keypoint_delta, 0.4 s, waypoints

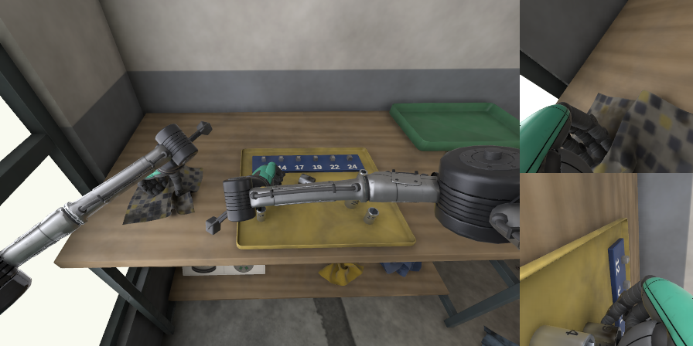R 53 462 393, 66 72 21, -29 -1 96, 11, tips 15 31 124, 15 68 125, 6 45 62, -10 43 56, -22 42 51. L -243 473 425, 0 100 0, 87 0 -49, 40, tips 15 -17 124, 21 -71 125, 4 -72 125, -12 -67 122, -27 -71 109. Base. Head -1 39. Camera 488, 0 70 71, 100 0 0

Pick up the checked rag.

R500502501503500493499500504t501495500i500504500m500500500r500500500l500500500 L500504500489499506511500493t500493500i500507500m500506500r500508500l500508500 B500500500 E500499
